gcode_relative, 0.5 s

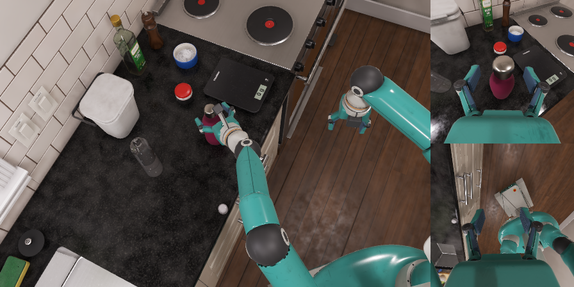R 514 -52 264, 0 0 -100, -49 -87 0, 70. L 733 279 183, 87 20 -45, 23 -97 0, 84. Camera 120 361 1342, 40 -5 -91, -32 -94 -9

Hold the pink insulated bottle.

T2 G91 G1 X9.3 Y1.3 Z-65.1 A3.2 B-14.2 C2.8 S89.6
